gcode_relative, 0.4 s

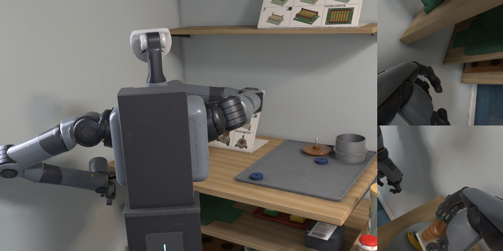R 562 67 953, -1 -1 -100, 21 98 -2, 49, tips 17 14 123, 27 79 124, 6 80 124, -13 40 66. L 401 258 723, 0 0 -100, -100 -9 0, 16, tips 18 -24 107, 26 -69 109, 6 -44 75, -13 -40 67. Base. Camera -1278 -102 1530, 96 1 -29, -1 -100 -7

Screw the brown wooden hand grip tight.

T1 G91 G1 X0.4 Y-0.5 Z0.6 A0.5 B0.0 C48.2 S49.3
T2 G91 G1 X0.0 Y0.0 Z0.0 A0.0 B0.0 C0.0 S16.1
